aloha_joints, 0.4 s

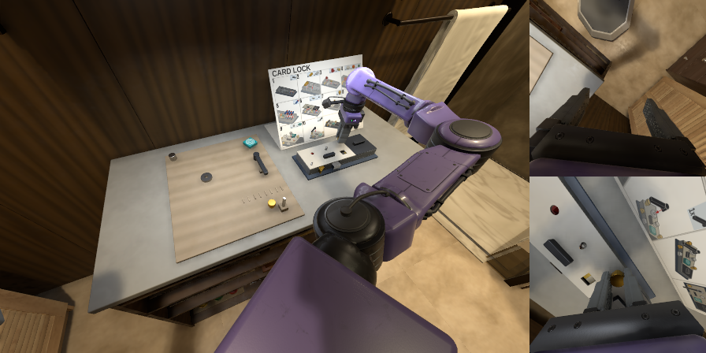R joints 69 117 103 81 -47 -103 142, 229 -733 68, 0 0 -100, 57 -82 0, 24. L joints 148 49 57 115 93 109 -161, 408 191 228, 0 0 -100, 0 100 0, 94. Torso joints 697. Base. Head -53 49. Camera 97 -62 549, 39 -52 -76, -80 -60 0
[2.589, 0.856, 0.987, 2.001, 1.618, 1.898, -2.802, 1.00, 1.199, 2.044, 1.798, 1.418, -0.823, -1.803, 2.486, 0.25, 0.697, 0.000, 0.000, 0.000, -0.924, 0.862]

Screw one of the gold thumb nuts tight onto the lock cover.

[2.589, 0.856, 0.987, 2.001, 1.617, 1.898, -2.803, 1.00, 1.199, 2.044, 1.793, 1.420, -0.826, -1.797, 2.484, 0.36, 0.697, 0.000, 0.000, 0.000, -0.923, 0.862]
